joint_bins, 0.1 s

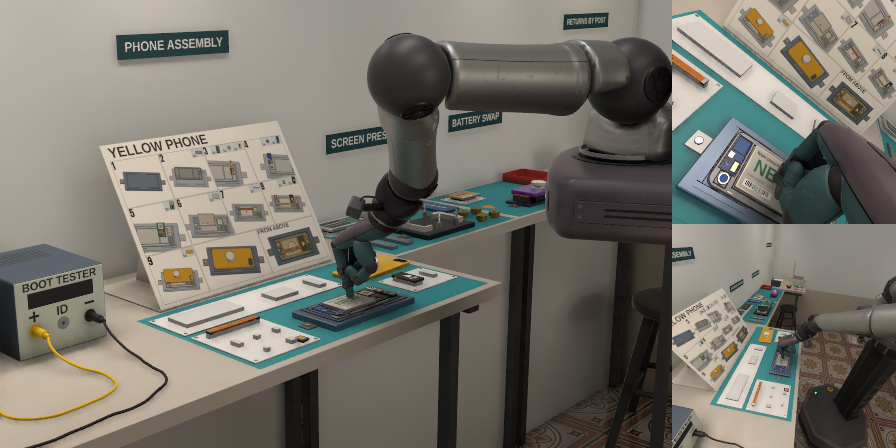R joints -44 86 -56 120 149 43 -80, 477 -90 35, 0 0 -100, 89 -46 0, 0, tips 23 46 82, 17 51 125, 6 44 76, -10 40 68, -23 39 62. Torso joints 826. Camera 58 1382 525, 28 -93 -24, -96 -29 0

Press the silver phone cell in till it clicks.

128 128 128 128 128 128 128 0 128 126 128 128 127 128 128 128 128 128 128 128 128 128 126 128
